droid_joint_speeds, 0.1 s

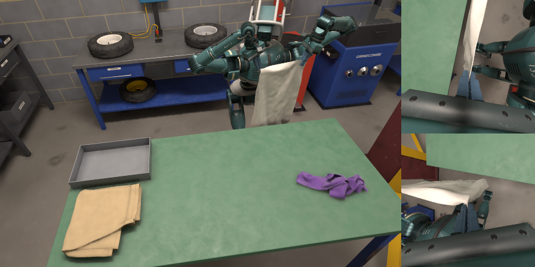R joints 125 47 -69 107 134 -103 -121, 311 -137 1173, 6 34 -94, 32 -90 -31, 2. L joints 149 39 -105 100 -31 89 -31, 326 95 1172, -2 -33 -94, -100 7 -1, 2. Torso joints 285. Base. Camera 1410 -627 1823, -72 11 -69, 19 98 -5

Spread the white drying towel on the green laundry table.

[0.00, 0.02, 0.01, 0.01, 0.01, 0.00, 0.00, 1.00, 0.01, -0.01, 0.01, 0.00, 0.01, 0.00, 0.01, 1.00, 0.000, -0.005, -0.097, 0.00]
